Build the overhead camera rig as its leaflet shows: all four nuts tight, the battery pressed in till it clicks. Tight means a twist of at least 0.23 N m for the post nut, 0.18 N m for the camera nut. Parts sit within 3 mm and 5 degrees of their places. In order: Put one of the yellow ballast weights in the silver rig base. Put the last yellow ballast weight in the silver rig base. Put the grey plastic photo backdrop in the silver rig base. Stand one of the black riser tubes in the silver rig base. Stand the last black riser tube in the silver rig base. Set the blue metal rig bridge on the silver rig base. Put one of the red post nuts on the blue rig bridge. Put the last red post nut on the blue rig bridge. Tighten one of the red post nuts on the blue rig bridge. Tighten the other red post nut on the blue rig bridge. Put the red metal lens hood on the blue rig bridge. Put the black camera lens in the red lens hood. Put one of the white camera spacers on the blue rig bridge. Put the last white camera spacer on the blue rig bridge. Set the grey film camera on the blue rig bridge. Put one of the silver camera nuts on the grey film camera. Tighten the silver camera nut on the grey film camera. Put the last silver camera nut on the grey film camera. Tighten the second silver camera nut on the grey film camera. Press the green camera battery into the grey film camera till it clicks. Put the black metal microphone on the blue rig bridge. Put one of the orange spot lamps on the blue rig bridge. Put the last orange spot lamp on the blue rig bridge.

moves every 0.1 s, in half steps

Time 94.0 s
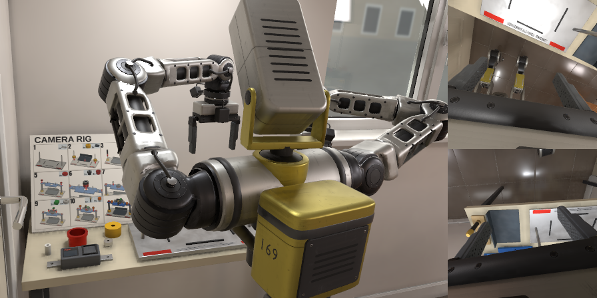C518 R567597517500600500413500450110e638548502 L503583514500600500586500550110e455534460

hold
R500496500 L500496500
R500484500e500484500 L500484500e500484500
R500468500e500466500 L500468500e500466500
R500454500e500456500 L500454500e500456500
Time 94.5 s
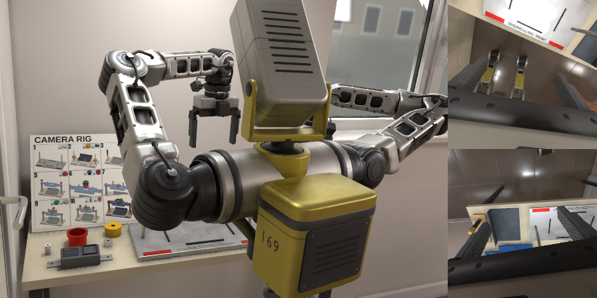C518 R567592517500600500413500450110e638544501 L503578514500600500586500550110e455530460

R500448500e500452498 L500448500e502454500
R500450500e500454498 L500450500e502456500
R500460500e500460500 L500460500e500460500
R500462500e500462500 L500462500e500460500
R500460500e500460500 L500460500e500460500
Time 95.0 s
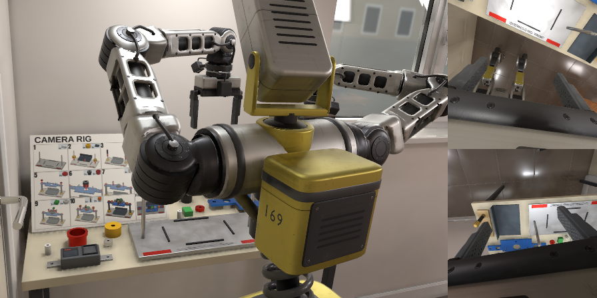C518 R567579517500600500413500450110e638532501 L503565514500600500586500550110e455518460

R500460500e500460500 L500460500e500460500
R500464500e500462500 L500466500e498462500
R500476500e502468502 L500476500e496466502
hold
hold
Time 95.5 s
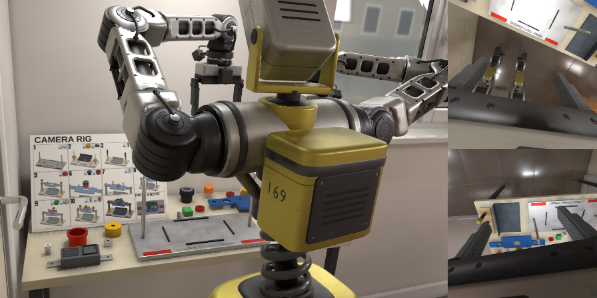C518 R567573517500600500413500450110e638523502 L503559514500600500586500550110e455509461

hold
hold
hold
B500500499
B500500493
B501500483
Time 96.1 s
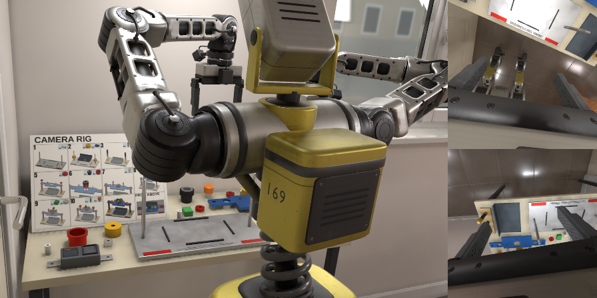C518 R568573517500600500413500451110e638524501 L503559515500600500587500550110e455509461

B502500472
R502500500 B503500461
L502500500 B504500451
B504500443
R502500500 B504500436
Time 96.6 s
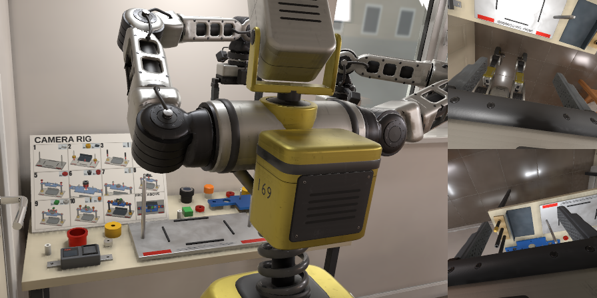C518 R582573512500600500406500465110e649524485 L518559521500600500594500535110e462509476

L502498500 B505499430
B506499426
L502500502 B506500424
B505500424
B505500425
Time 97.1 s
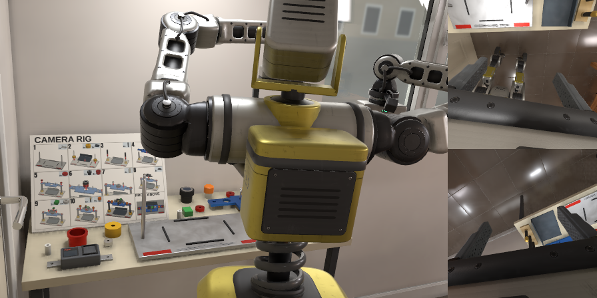C518 R606573499500600500400500493110e662524454 L547559525500600500600500507110e480509498

B505499427
B505499432
B504500438
L498500500 B503500446
B503500455
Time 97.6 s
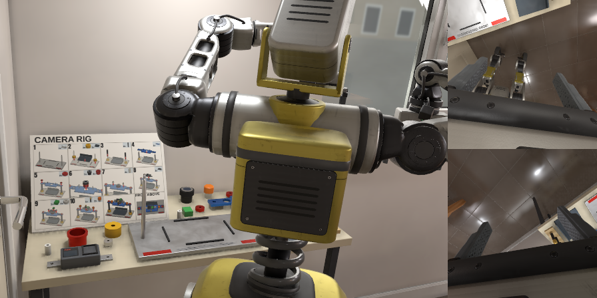C518 R622573482500600500402500518110e666524425 L572559522500600500598500482110e500509512

B503500465
B502500475
R498500502 L498500500 B501500486
L496500500 B503500496
B514500500
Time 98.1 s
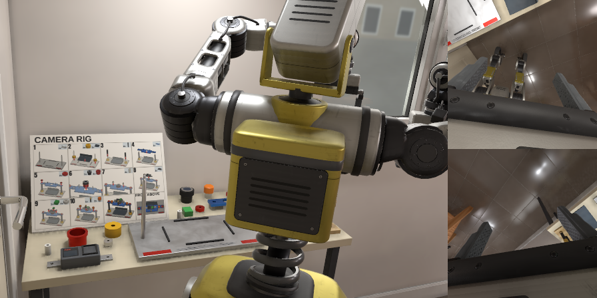C518 R627573476500600500403500526110e665524416 L579559520500600500597500474110e507509516

B529500501
B543500500
B551500500
R500500502 B554500500
B551500500
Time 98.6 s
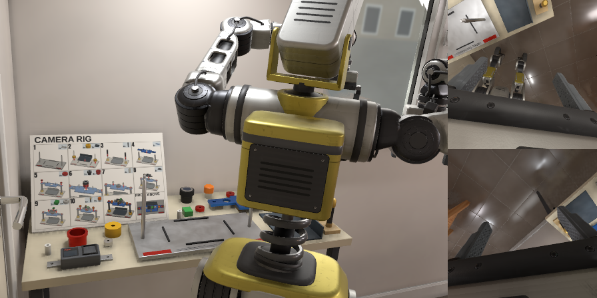C518 R633573499500600500403500526110e671524438 L585559543500600500597500474110e513509539

B543500500
B530500500
B514500500
L500496494 B503500504
B499500515
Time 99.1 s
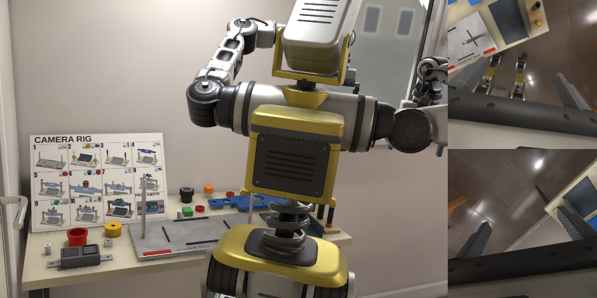C518 R636573513500600500403500526110e675524453 L588559557500600500597500475110e516509552

B501500528
R498500504 L498502504 B504500541
R498500504 B505500551
B506500560
L498500500 B507501567
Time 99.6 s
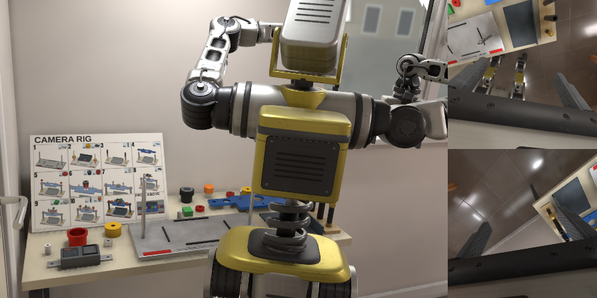C518 R627573528500600500400500509110e675523475 L573559564500600500600500491110e503509547

R500500502 L498500500 B507501572
B507500574
B506500574
B506500570
B506501565
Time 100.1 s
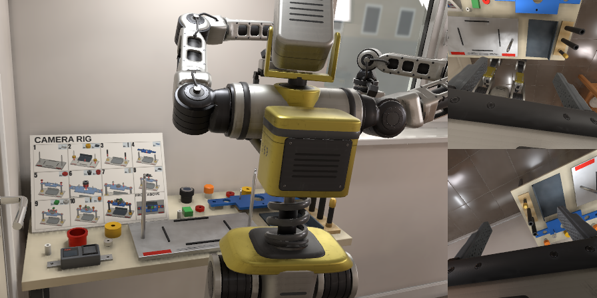C518 R606573552500600500402500481110e668523514 L544559570500600500598500519110e481509535

B505501557
B504500548
B503500537
B502500524
B501500510
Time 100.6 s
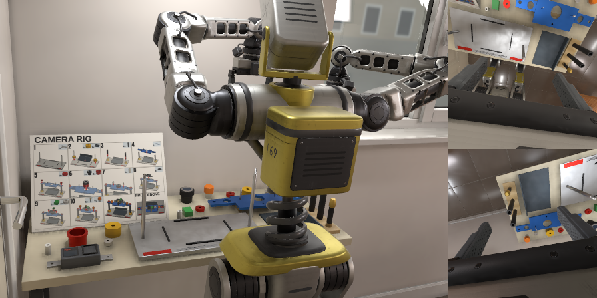C518 R591573562500600500406500465110e658523535 L527559570500600500594500535110e471509525

R502500498 L502500500
hold
hold
hold
R500506500498508500500 L482516493496494498500
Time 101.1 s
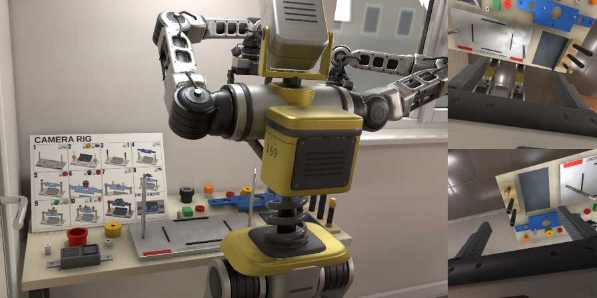C518 R591573562500600500406500465110e658523535 L527559570500600500594500535110e471509525

R502514498496516498494 L461534484492486496494
R500520498494524498500 L441552477488478495500
R500526496494530498491 L428564474486474493496
R502528496492534498500 L424568472483472491500
R502528496492534498500 L424568470483472489497e424538470
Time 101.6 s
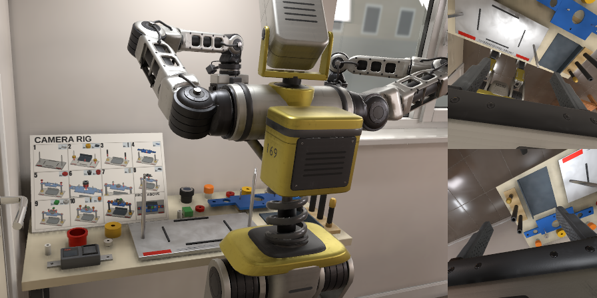C518 R591579561500600494401500488101e658524536 L511573564507599489584500554100e454517521

R500528496492534500496 L424568470485472489500
R500528496492534500492 L426566472485472489496
R500528498492534500500 L426566474485472489500
R500528498490534501496 L426568474487472489496
R500528496492534502500 L426568472487472489500
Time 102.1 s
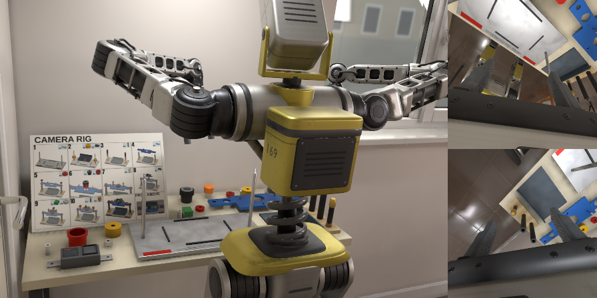C518 R591587561497599486402500521089e658527537 L490592556523595480567500575089e435530510

R500528496492534502496 L424566474489472487497e451538447
R500528496492534502500 L426566474489472485500
R498528498492534502496 L426566474489472485496
R498526498494534504500 L427568476491472486500
R498526498494534504496 L427566476493472484496
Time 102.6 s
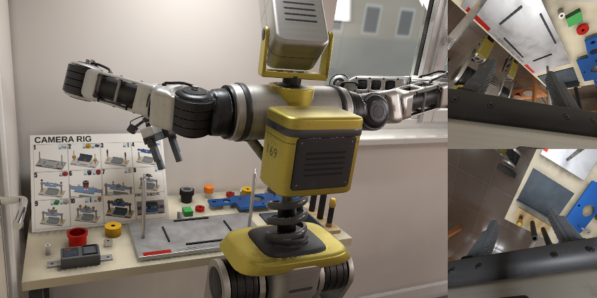C518 R591594560488598481415500552081e661535536 L470611549542589480544500590082e423542495

R500528498494534506500 L427566476493472484500
R498528498494534506496 L425566476493472484497
R498528498494534506500e505594478 L427566478495472484500
R500528498494534504497e501584474 L427566480495472482496
R500528498494534506500 L427566478497474482500
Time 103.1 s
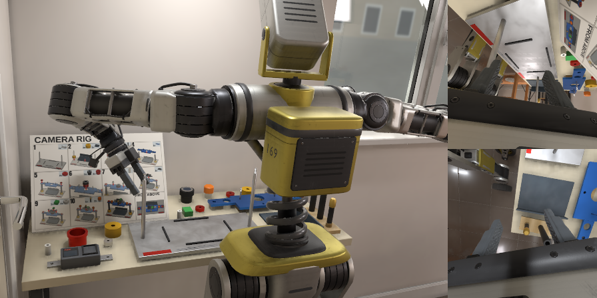C518 R591601559477596481434500575070e663559530 L451627543558580488521500598071e419553484

R498528500494534506496 L427566478499472482496
R498528500496534506500 L425564480499472484500
R498528500496534506496 L429562482499474484500
R498528500496534508500 L443552485499478488500
R498526500498532508500 L457538488500484492500
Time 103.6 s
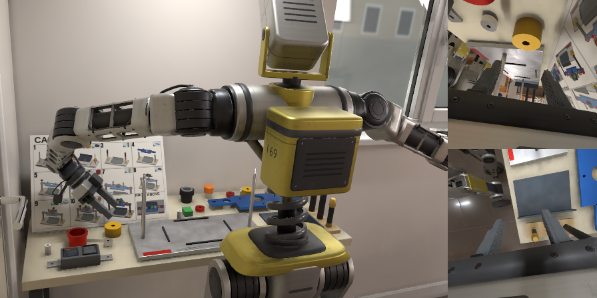C518 R590610559464592487465500594062e662575519 L430646536573568504494500600067e422567484

R498516500498518504500 L478518495500492496500
R500504500500506500500 L494506500500496498503
hold
L500500500500500502496
hold
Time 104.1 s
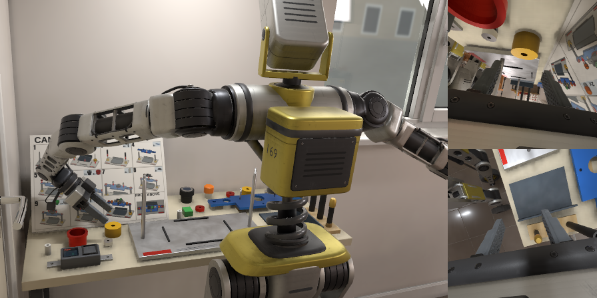C518 R590612559462592490474500596062e661578516 L428648536574567508490500599066e423570485

hold
hold
R498512502498514504496 L508518500
R498524502498528508492 L518536499
R498528502498534508500 L522546501500502498500e521526523
